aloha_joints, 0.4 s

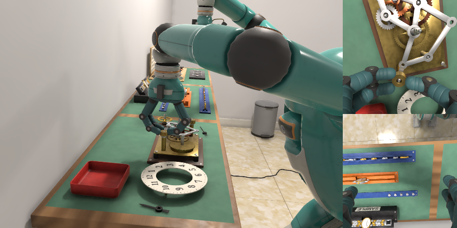R joints 150 98 -89 107 -61 110 134, 416 -338 212, 0 0 -100, 0 100 0, 126, tips 0 -75 146, 12 74 147, -12 74 147. L joints 128 67 -83 103 -73 89 -134, 506 152 68, 0 -1 -100, -96 29 0, 12, tips 0 16 129, 12 -13 130, -12 -14 131. Torso joints 359. Base. Camera 445 903 355, 6 -95 -30, -100 -8 5
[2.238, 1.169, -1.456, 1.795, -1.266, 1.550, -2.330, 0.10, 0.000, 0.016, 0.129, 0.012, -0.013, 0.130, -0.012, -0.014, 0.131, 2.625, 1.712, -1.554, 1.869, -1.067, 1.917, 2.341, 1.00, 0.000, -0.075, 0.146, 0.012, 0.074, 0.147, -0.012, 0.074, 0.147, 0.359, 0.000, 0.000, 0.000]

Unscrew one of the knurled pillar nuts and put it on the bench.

[2.298, 1.171, -1.539, 1.797, -1.240, 1.506, -1.393, 0.00, 0.000, 0.012, 0.127, 0.012, -0.010, 0.129, -0.012, -0.009, 0.129, 2.625, 1.712, -1.554, 1.870, -1.067, 1.916, 2.341, 1.00, 0.000, -0.075, 0.146, 0.012, 0.074, 0.147, -0.012, 0.074, 0.147, 0.360, 0.000, 0.000, 0.000]
